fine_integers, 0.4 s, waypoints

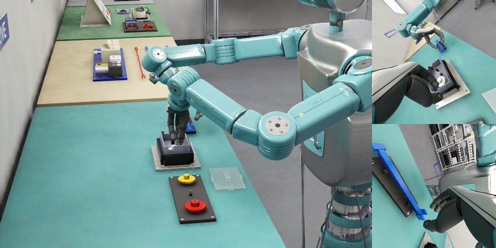R 490 -211 67, 0 47 -88, -100 0 0, 34, tips 15 22 125, 21 71 126, 4 72 125. L 555 57 98, 1 -2 -100, -18 98 -2, 18, tips 15 -31 124, 21 -64 125, 4 -64 125. Base. Camera 740 1701 738, -12 -93 -34, -99 13 -1
48953,-21148,6665,-19452,19462,4867,3436,1505,2217,12462,2109,7117,12564,417,7190,12535,55515,5670,9812,-2842,31248,-350,1809,1519,-3097,12353,2114,-6402,12505,418,-6410,12517,0,0,0

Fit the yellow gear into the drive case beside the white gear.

48954,-21142,6651,-19457,19468,4863,3421,1465,2196,12430,2106,7137,12567,417,7183,12539,54662,16451,7851,-3037,31206,-571,2175,1480,-2816,12396,2111,-6477,12531,421,-6489,12547,2,-5,-2
